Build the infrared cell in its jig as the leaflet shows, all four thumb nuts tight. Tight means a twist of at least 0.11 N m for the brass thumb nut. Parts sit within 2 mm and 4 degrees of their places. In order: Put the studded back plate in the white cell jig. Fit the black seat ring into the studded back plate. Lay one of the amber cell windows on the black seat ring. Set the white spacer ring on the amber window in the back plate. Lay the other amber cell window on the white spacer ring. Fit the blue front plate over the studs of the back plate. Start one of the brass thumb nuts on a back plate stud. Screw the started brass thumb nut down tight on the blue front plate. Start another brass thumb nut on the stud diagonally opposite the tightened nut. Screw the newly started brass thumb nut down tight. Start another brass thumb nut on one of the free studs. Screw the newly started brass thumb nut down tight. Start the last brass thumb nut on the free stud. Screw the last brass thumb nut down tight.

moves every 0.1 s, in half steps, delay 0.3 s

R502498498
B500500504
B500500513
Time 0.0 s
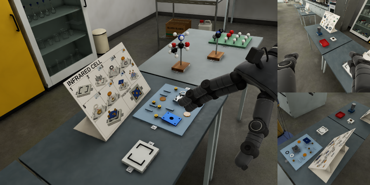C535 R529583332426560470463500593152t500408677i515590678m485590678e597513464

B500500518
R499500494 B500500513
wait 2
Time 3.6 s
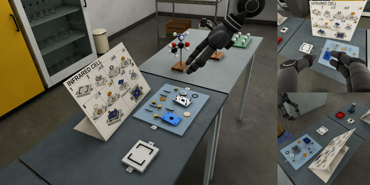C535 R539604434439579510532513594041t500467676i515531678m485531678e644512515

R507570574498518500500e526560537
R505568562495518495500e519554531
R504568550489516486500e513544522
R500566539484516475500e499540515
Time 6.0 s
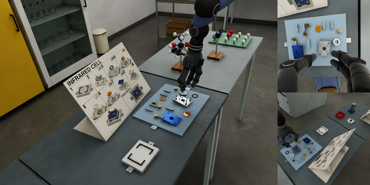C535 R541645465486599502567508574043t500467676i515532678m485532678e640530521

hold
R502498498
R500502500
R498508502
R498516502500498500500
R496528503
R495536505
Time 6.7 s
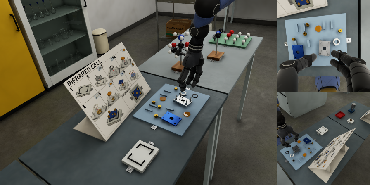C535 R541645465486599502567508574043t500467676i515532678m485532678e640530521

R493540504
R492542502e485522497
R494542501e487522499
R496538499e488528501
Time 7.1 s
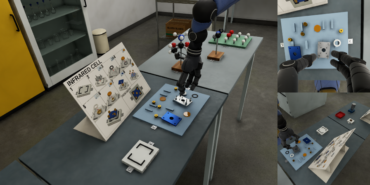C535 R540652466486599501566508574043t500467676i515532678m485532678e638536522

R498530498500500500500
R498520498
R500510498
R500502498
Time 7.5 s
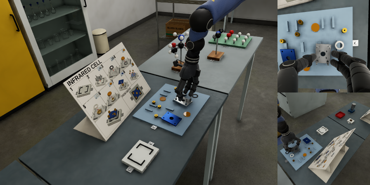C535 R539661467486599501566508575043t500467676i515532678m485532678e636539521

R500498498
hold
hold
Rt500499501
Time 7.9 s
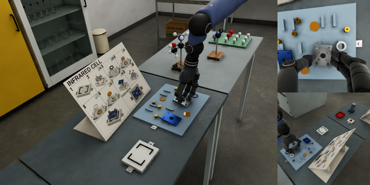C535 R538664467486599501566508575043t500467676i515532678m485532678e635541521

hold
hold
hold
Rt500509500i500492500m500492500
Rt500513500i500488500m500488500
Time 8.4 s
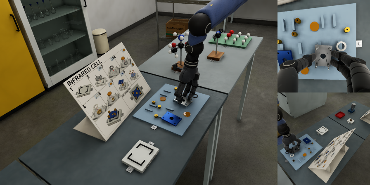C535 R538664467486599501566508574043t500466677i515532678m485532678e635541521

Rt500509500i500499500m500497500
Rt500502498i500499499m500499499
R500500498t500502497
R502496498t500503497i500499499m500499499
R502486498i500498499m500498499
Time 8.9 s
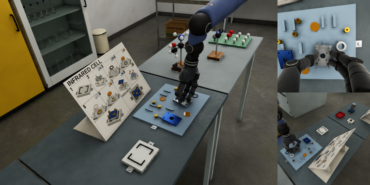C535 R538663467486599501566508575031t500472678i515526678m485526679e635541521

R502472498t500504499i500497499m500497499
R502464498t500506499i500495499m500494499
R501464496t500506499i500495499m500495499
R499470496t500499502i500500501m500500501
